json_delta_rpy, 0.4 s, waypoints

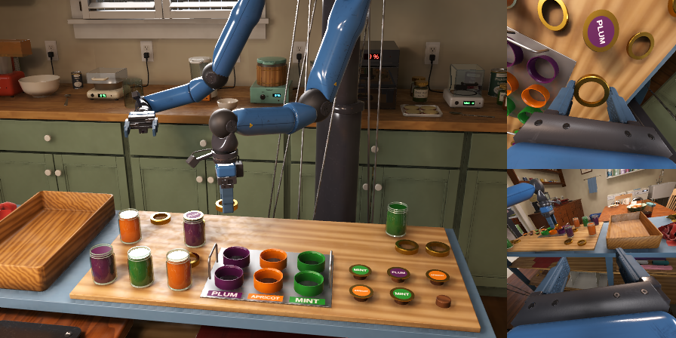R 470 -407 182, 57 81 -18, 82 -58 0, 86. L 551 186 129, -1 0 -100, -55 -84 0, 59. Base. Camera 1359 1242 731, -61 -71 -36, -76 66 -2

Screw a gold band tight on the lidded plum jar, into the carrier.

{"right": {"position": {"x": 0.6, "y": 0.3, "z": -0.1}}, "left": {"position": {"x": 66.5, "y": -37.8, "z": 15.0}, "rotation": {"roll": -0.1, "pitch": -0.1, "yaw": 9.7}, "grip": 0.52}, "base": {"forward": 0.1, "left": 0.1, "turn_left": -0.1}}
